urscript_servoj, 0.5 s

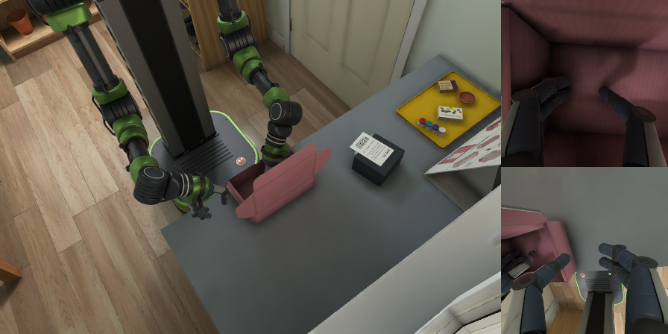R joints 7 12 96 54 -94 101, 574 -154 840, 16 23 -96, -14 -96 -25, 42, tips 0 -30 145, 12 29 146, -12 29 146. L joints -8 6 90 36 -75 88, 570 95 742, 32 4 -95, 0 -100 -4, 42, tips 0 30 146, 12 -29 147, -12 -28 146. Torso joints 584. Base. Camera 1076 -256 1845, -47 22 -86, 55 83 -9
servoj([0.1141, 0.2110, 1.6733, 0.9452, -1.6327, 1.7672]) # right
rq_move(170) # right
set_thumb([0.000, -0.030, 0.145]) # right
set_index([0.012, 0.029, 0.146]) # right
set_middle([-0.012, 0.029, 0.146]) # right
servoj([-0.1475, 0.1109, 1.5642, 0.6340, -1.3130, 1.5408]) # left
rq_move(171) # left
set_thumb([0.000, 0.030, 0.146]) # left
set_index([0.012, -0.029, 0.147]) # left
set_middle([-0.012, -0.028, 0.146]) # left
set_torso([0.584])
set_base([0.000, 0.000, 0.0000])

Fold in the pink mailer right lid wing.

servoj([0.1775, 0.5664, 1.0748, 1.1947, -1.6024, 1.7850]) # right
servoj([-0.1352, 0.1098, 1.5288, 0.6672, -1.2913, 1.5000]) # left
rq_move(161) # left
set_middle([-0.012, -0.038, 0.150]) # left
set_torso([0.583])
set_base([0.000, 0.000, -0.0004])
